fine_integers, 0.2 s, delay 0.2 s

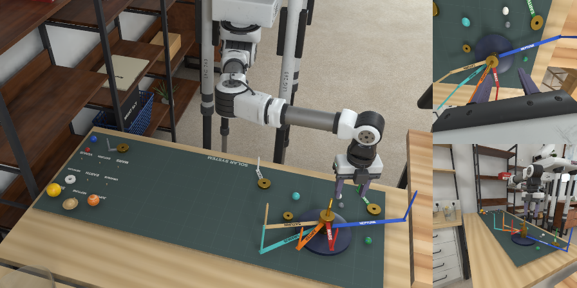R 664 419 194, 0 0 -100, -31 95 0, 55. Base. Camera 1542 305 1086, -72 -21 -66, -29 96 0
66360,41852,19399,-4986,31010,15,5518,0,0,0

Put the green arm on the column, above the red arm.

58507,48240,13863,-7816,30422,-3,5518,1,12,0
